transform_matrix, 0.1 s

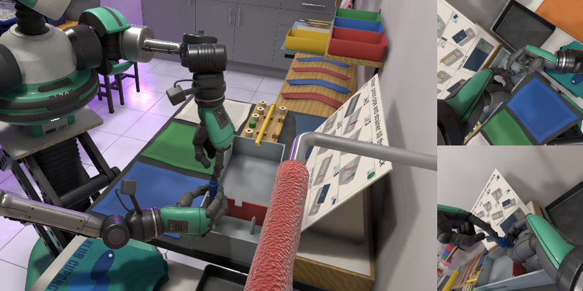R 614 76 158, -16 99 -3, 99 16 1, 15, tips 15 23 124, 23 52 124, 6 53 124, -10 43 56, -22 42 51. L 547 82 218, -52 -8 -85, -83 -17 53, 0, tips 33 -78 95, 29 -109 121, 5 -41 64, -10 -38 59, -22 -37 55. Base. Camera 969 -353 664, -53 63 -57, 75 66 4
right matrix: -0.012 0.987 -0.160 0.614 0.033 0.160 0.986 0.076 0.999 0.006 -0.035 0.158; gripper: 0.015; thumb: 0.015 0.023 0.124; index: 0.023 0.052 0.124; middle: 0.006 0.053 0.124; ring: -0.010 0.043 0.056; little: -0.022 0.042 0.051
left matrix: 0.189 -0.831 -0.523 0.547 -0.982 -0.172 -0.083 0.082 -0.021 0.529 -0.848 0.218; gripper: 0.000; thumb: 0.033 -0.078 0.095; index: 0.029 -0.109 0.121; middle: 0.005 -0.041 0.064; ring: -0.010 -0.038 0.059; little: -0.022 -0.037 0.055
base: 0.000 0.000 0.000

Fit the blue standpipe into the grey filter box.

right matrix: -0.007 0.988 -0.152 0.617 0.039 0.153 0.988 0.075 0.999 0.001 -0.040 0.155; gripper: 0.000; thumb: 0.022 0.073 0.100; index: 0.019 0.033 0.114; middle: 0.004 0.036 0.114
left matrix: 0.178 -0.829 -0.530 0.544 -0.984 -0.159 -0.081 0.080 -0.017 0.536 -0.844 0.222; thumb: 0.033 -0.078 0.094; index: 0.028 -0.087 0.126
